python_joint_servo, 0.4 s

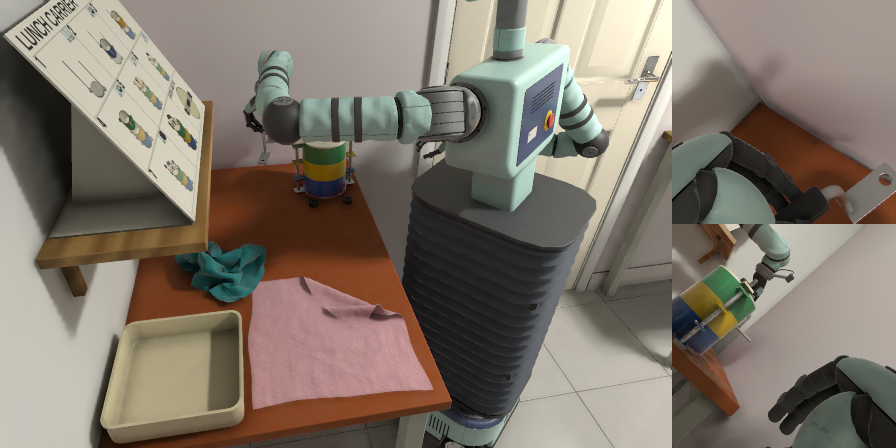R joints -32 28 -11 132 102 -21 -75, 302 -173 42, 59 41 -70, 58 39 72, 22, tips 13 22 105, 18 56 106, 4 56 105. L joints 76 61 -60 93 93 -94 118, 593 228 184, -5 -33 -94, -80 -56 24, 13, tips 13 -25 104, 18 -49 105, 4 -51 105. Torso joints 244. Base. Camera -336 1055 753, 51 -63 -59, -77 -63 1
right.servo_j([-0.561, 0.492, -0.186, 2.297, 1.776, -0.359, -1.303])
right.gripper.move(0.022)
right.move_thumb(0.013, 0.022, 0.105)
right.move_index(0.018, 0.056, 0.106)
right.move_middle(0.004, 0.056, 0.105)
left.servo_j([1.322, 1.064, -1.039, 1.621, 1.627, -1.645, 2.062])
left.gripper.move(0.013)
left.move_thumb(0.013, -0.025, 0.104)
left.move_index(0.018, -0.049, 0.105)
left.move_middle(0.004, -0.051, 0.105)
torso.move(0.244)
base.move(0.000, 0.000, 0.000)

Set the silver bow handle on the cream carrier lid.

right.gripper.move(0.021)
right.move_thumb(0.012, 0.022, 0.105)
right.move_index(0.017, 0.056, 0.105)
left.servo_j([1.372, 1.112, -0.944, 1.606, 1.796, -1.649, 1.704])
left.gripper.move(0.001)
left.move_thumb(0.014, -0.039, 0.100)
left.move_index(0.018, -0.040, 0.101)
left.move_middle(0.004, -0.045, 0.102)
